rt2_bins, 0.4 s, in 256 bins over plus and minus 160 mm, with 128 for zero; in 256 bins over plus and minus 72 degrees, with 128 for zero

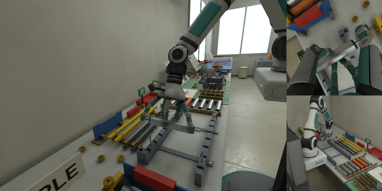R 475 427 148, 6 39 -92, 14 -91 -38, 29, tips 0 -24 146, 89 -29 145, 12 18 145, -12 18 145, -89 -29 145. Base. Camera 294 873 421, 50 -81 -31, -86 -50 -8

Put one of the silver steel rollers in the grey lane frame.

0 112 167 93 131 131 116 233 128 127 128 128 128 128 129 127 128 128 128 128 128 128 128 128 128 128
